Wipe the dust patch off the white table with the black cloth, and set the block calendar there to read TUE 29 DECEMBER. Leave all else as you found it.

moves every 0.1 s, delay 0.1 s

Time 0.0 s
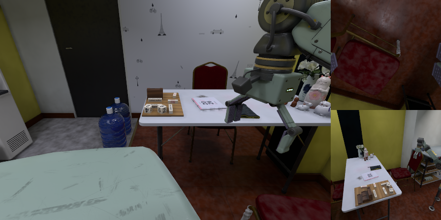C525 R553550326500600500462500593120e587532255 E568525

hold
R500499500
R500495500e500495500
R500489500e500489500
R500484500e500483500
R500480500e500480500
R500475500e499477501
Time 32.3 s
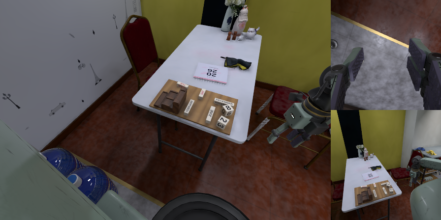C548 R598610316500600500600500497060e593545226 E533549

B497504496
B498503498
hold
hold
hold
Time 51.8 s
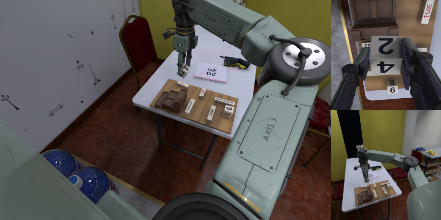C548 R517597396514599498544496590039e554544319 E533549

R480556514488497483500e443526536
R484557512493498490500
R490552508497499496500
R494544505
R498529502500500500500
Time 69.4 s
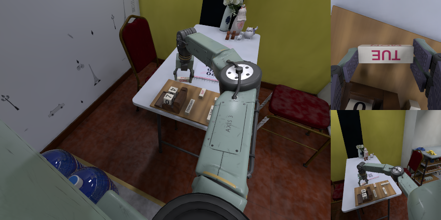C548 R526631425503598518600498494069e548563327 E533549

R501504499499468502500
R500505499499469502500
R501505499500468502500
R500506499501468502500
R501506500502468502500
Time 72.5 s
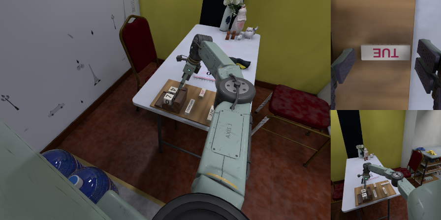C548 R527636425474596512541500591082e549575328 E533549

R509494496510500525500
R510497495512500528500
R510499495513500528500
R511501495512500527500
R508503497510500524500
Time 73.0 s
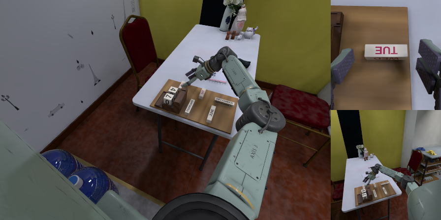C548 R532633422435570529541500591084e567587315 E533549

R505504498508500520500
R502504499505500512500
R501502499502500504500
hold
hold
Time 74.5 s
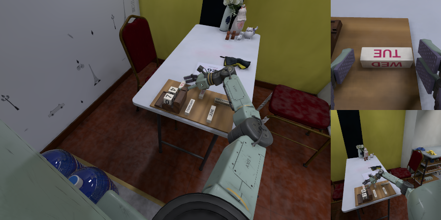C548 R529641424421550535541500591081e566602313 E533549

hold
hold
hold
hold
R500500500500500500490
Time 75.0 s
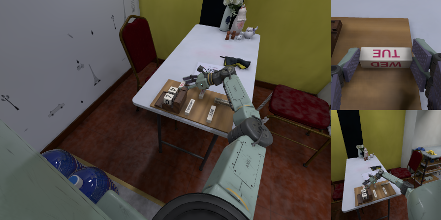C548 R529641424421550535541500591069e566602313 E533549

R500498500
R500491500
R500483500
R500475500
R500472500
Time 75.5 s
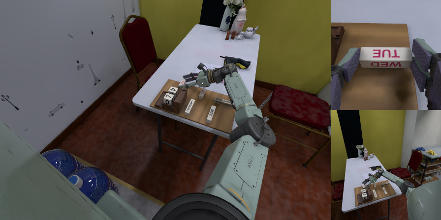C548 R529636424421550535541500591069e567600312 E533549

R500480500
hold
R500500500500500501500
R500500500
R500498500500500499500
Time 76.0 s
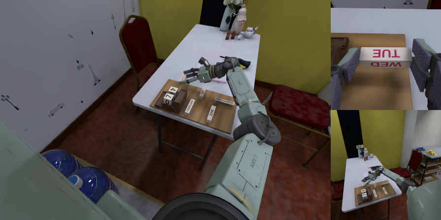C548 R529629424421550535541500591069e568597312 E533549

R499491497497500494500e506484500
R497483492494500488500
R495476484492500480500
R492475477489499475500
R491478473488500473500
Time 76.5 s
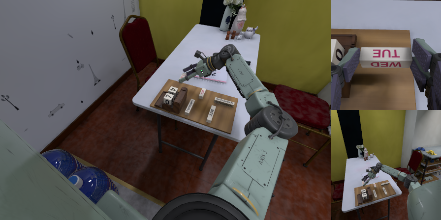C548 R527622419434568530541500591069e573587311 E533549

R490482470487500472500
R490488469487500472500
R490493469487499472500
R489497469487499471500
R490500470487500472500
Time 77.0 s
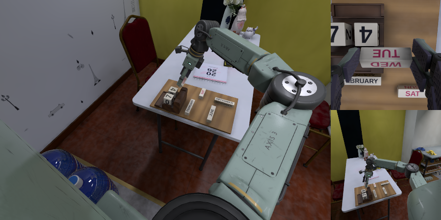C548 R522615403477597511541499591069e570560312 E533549

R490502472487500472500
R491504475487500472500
R494505482488500475500
R496505488490500478500
R498507494494500487500
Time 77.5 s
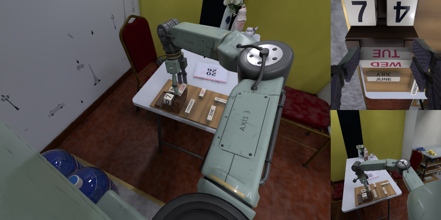C548 R518617390525596489541499591069e553547320 E533549

R498509498
R499507499499499500500
hold
hold
hold
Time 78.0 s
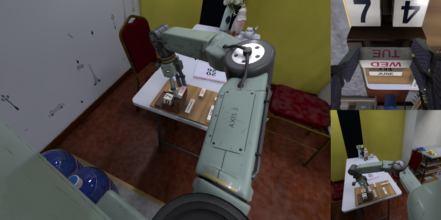C548 R518619389533593486540500592069e547548324 E533549

R500501501
R500502502500500501500
R500505501
R500507500500500500500
R500506500500500498500
R500503500498500496500
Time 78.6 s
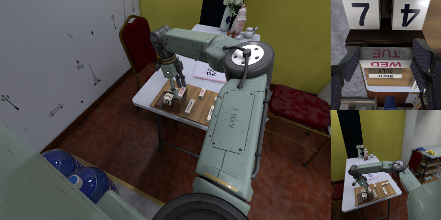C548 R518621390532594486540500592069e547549324 E533549

R499503501496500491500
R497504501494500487500
R497503501496500490500
hold
hold
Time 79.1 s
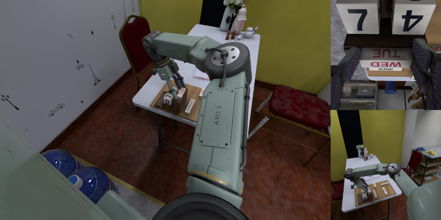C548 R517623390545587480541500591069e538552328 E533549

R500500500500500500500
hold
R500500500500500500512
hold
hold
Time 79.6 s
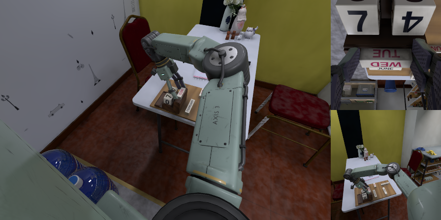C548 R517623390545587480541500591070e538552329 E533549

hold
R500498500
R500486500
R500474500
R500468500
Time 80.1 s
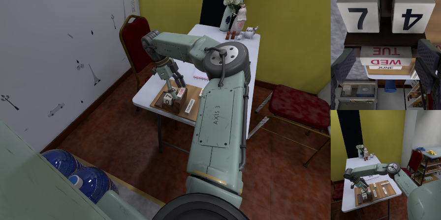C548 R517619390545587480540500591081e538549328 E533549

R500471500
R500483500
hold
hold
hold
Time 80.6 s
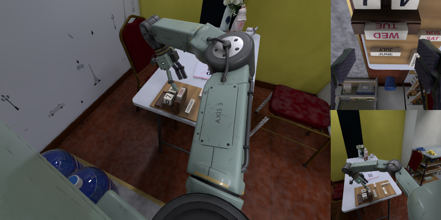C548 R517610390545587480540500591081e537546327 E533549

hold
hold
B505497501
B514493502
B525488504
B535483506
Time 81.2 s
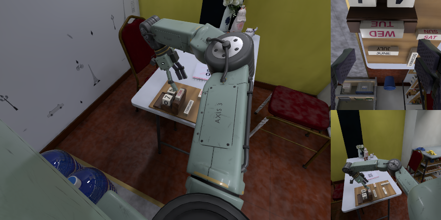C548 R517610390545587480540500591081e537546326 E533549

B543479507
B551475508
B557473509
R501501501 B559472510
B561471510
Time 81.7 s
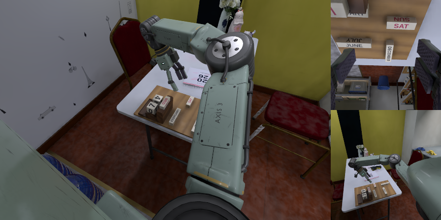C548 R517610390545587480541500591081e535546325 E533549

B561470510
B559471510
B555473509
B551476508
B542480507
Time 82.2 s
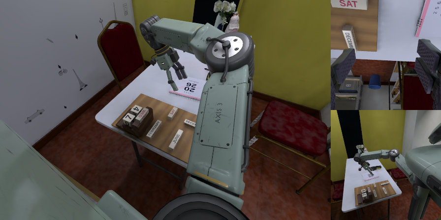C548 R517610390545587480541500591081e535546325 E533549

B535483506
B525488504
B515493502
hold
hold
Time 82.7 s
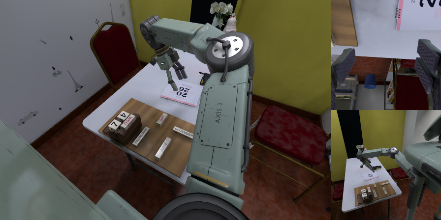C548 R517610390545587480541500591081e537546326 E533549

hold
hold
hold
hold
hold
R501502495494495506500
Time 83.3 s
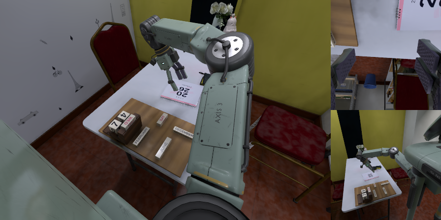C548 R517610390545587480541500591081e537546327 E533549

R502505489488489513533
R504508483484486518500
R504510480483484520500
R504512477484483522500
R505514475485482523500
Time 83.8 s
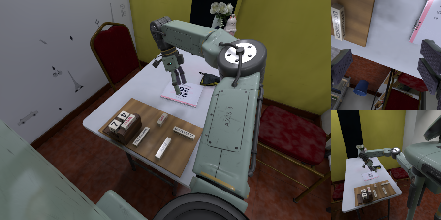C548 R518613384529590469519526595092e545549325 E533549

R506516473486483524500e527509489
R506516473487483524500e525509488
R506516472488483525500e525511488
R506518472489484526500e525514487
R506518473490485526500e522513487
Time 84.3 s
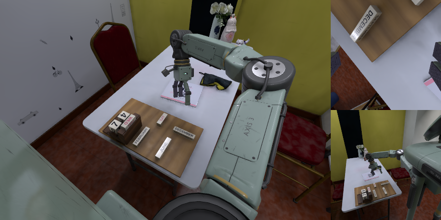C548 R521621370503588452472547584114e560556319 E533549

R505517473491485527500e521516487
R505516475493485528500e521523488
R505516477494486528500e520529488
R504515479495487529500e515523490
R504514482496487529500e511522492
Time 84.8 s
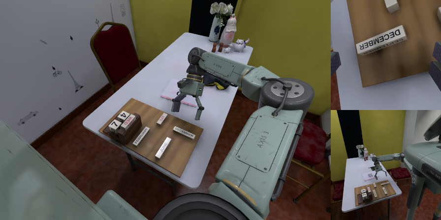C548 R523630356477575437430532564114e571566312 E533549

R503511486497489527500e508524494
R502509490498492523500
R501505494499495514500
hold
Re496489504
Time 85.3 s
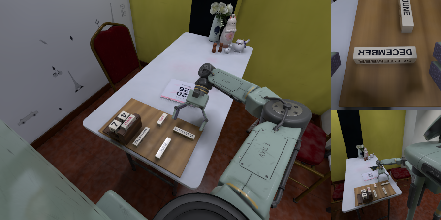C548 R525635349459558429413500550114e575578309 E533549

R500500500500500500500
Re497493502
hold
hold
R497509495
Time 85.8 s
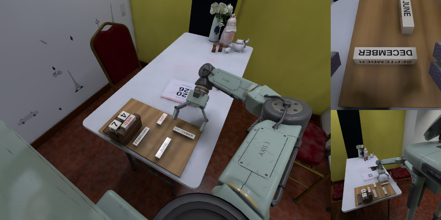C548 R525635349460557429413500549114e575576309 E533549

R495516490e503505498
R496517489e503504498
R497511493e502502498
Re502503499
R499502499
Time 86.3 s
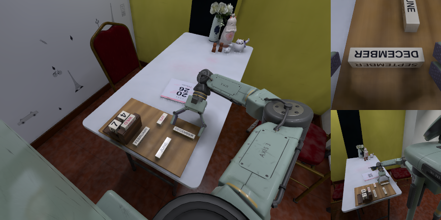C548 R523641345460557429413500549114e576578308 E533549

hold
R500498500500500500477
hold
hold
hold
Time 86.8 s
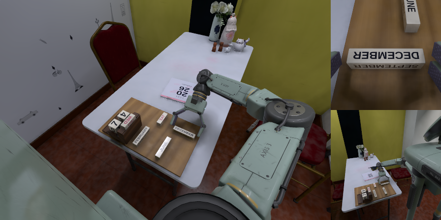C548 R523640345460557429413500549109e576577308 E533549

hold
hold
hold
hold
R500499500
R500492500
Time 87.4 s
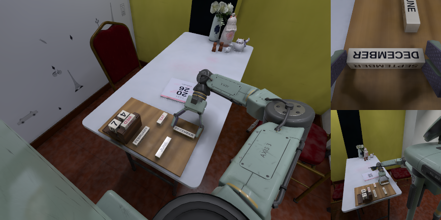C548 R523640345460557429413500549099e576577308 E533549

R500483500
R500474500
R500472500
R500481500
R500493500
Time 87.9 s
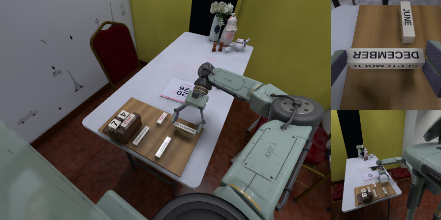C548 R523631345460558429413500549099e577572307 E533549

hold
hold
R495486501
R489470502
R482456503
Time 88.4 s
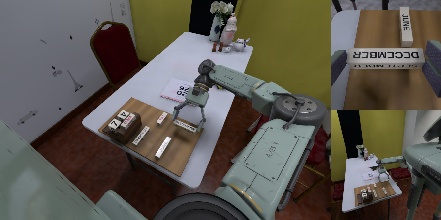C548 R521625345459557429413500549099e577568307 E533549

R476450503e490473506
R470449505499500499500e486471507
R467453505499502496500e482471510
R464459506500506486500
R463465507501510476500
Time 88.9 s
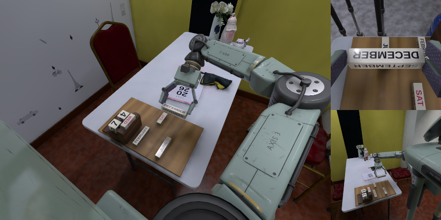C548 R507600348462559429414505551099e569552311 E533549

R460471507502513470500
R460478507503515470500e465467510
R459484507505516471500e468483513
R459490507506516472500e468495517
R459496507507517472500e465499518
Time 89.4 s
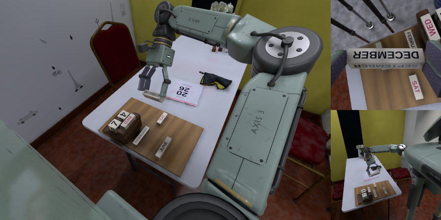C548 R488588351480577439438539569099e554538316 E533549

R459501508508518473500e459494516
R459508508509518474500e456495515
R459513507510519475500e454495512
R461520507512519475500e454500512
R463525507513519476500e453505511
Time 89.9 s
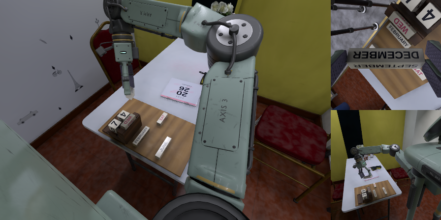C548 R464591356507589455492545589099e527536326 E533549

R464532506514520477500e452507509
R467537506515520478500
R469542506517520478500
R472548506518518480500
R477553504514513486500
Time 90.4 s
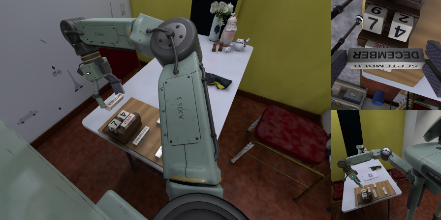C548 R448607359530591470535519592099e505540329 E533549

R481553503508507492500
R487549503503503497500
R491540502501501500500
R496527501
R498515500
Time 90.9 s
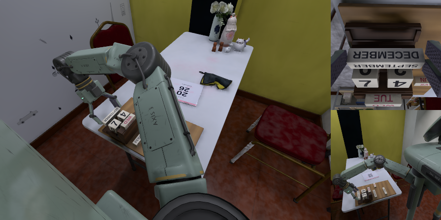C548 R438632360540589478548500588099e490554331 E533549

R500506500
hold
hold
hold
R501501499501500501500
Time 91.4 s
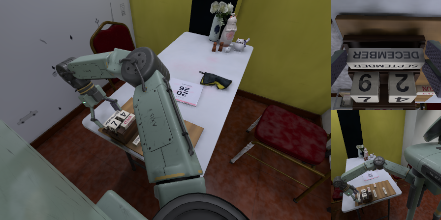C548 R438636360539589478548500588099e490556331 E533549

R502503498
R501505498
R500507499
R500506499499500499500
R501506499497500497500
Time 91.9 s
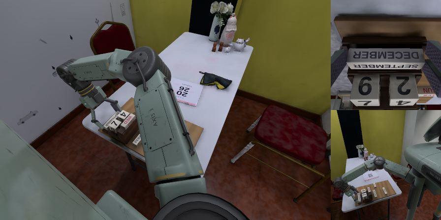C548 R438637360540590480548499588099e490556332 E533549

R500507500494501492500
R499508501492501489500
R499507500494500492500
hold
hold
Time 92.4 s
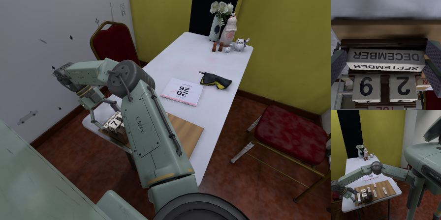C548 R438639360551581473549498587099e480563330 E533549

R500501499
R500498499
R500496499
R500495500
R499497500
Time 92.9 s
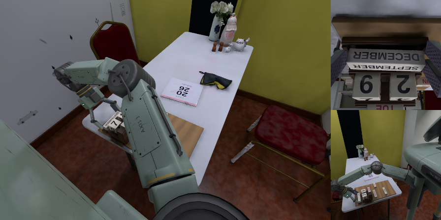C548 R438638360551582472548500587099e480563330 E533549

hold
hold
hold
R500499500502500505500e512489502
R500498500504499510500
R501496499506499513500
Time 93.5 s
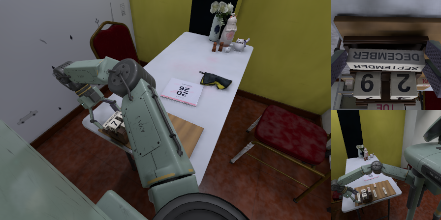C548 R438637360549583473548500588099e482561330 E533549

R501497499505500513500
R501499499503500508500
R500502500
R499505500
R500507500
